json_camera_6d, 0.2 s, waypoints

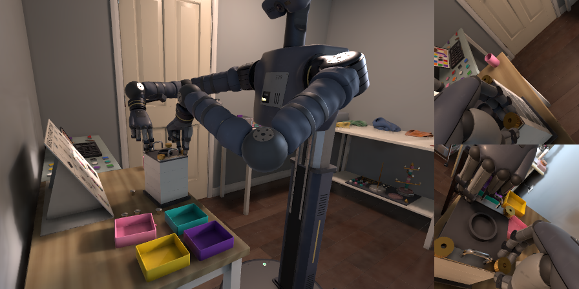R -261 7 882, -3 96 26, 44 25 -86, 18, tips 15 31 124, 24 63 125, 6 64 124, -10 42 56, -22 42 51. L -118 20 849, -3 97 25, 44 24 -86, 18, tips 15 -31 124, 24 -64 125, 6 -62 125, -10 -41 58, -21 -40 52. Base. Camera 437, 3 -96 -26
{"right": {"position": [-0.261, 0.007, 0.882], "rotation": [0.899, -0.090, 0.430, 0.438, 0.251, -0.863], "gripper": 0.018, "thumb": [0.015, 0.031, 0.124], "index": [0.024, 0.063, 0.125], "middle": [0.006, 0.064, 0.124], "ring": [-0.010, 0.042, 0.056], "little": [-0.022, 0.042, 0.051]}, "left": {"position": [-0.118, 0.020, 0.849], "rotation": [0.896, -0.085, 0.436, 0.443, 0.238, -0.864], "gripper": 0.018, "thumb": [0.015, -0.031, 0.124], "index": [0.024, -0.064, 0.125], "middle": [0.006, -0.062, 0.125], "ring": [-0.010, -0.041, 0.058], "little": [-0.021, -0.040, 0.052]}, "base": [0.000, 0.000, 0.000]}

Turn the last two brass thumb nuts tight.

{"right": {"position": [-0.261, 0.007, 0.882], "rotation": [0.999, 0.030, 0.026, 0.017, 0.260, -0.965], "gripper": 0.003, "thumb": [0.016, 0.041, 0.121], "index": [0.023, 0.060, 0.124], "middle": [0.006, 0.060, 0.123], "ring": [-0.011, 0.043, 0.056], "little": [-0.021, 0.041, 0.051]}, "left": {"position": [-0.118, 0.020, 0.850], "rotation": [0.999, 0.031, 0.032, 0.023, 0.259, -0.966], "gripper": 0.003, "thumb": [0.016, -0.038, 0.122], "index": [0.023, -0.060, 0.124], "middle": [0.006, -0.059, 0.124], "ring": [-0.010, -0.041, 0.057], "little": [-0.021, -0.040, 0.052]}, "base": [0.000, 0.000, 0.000]}
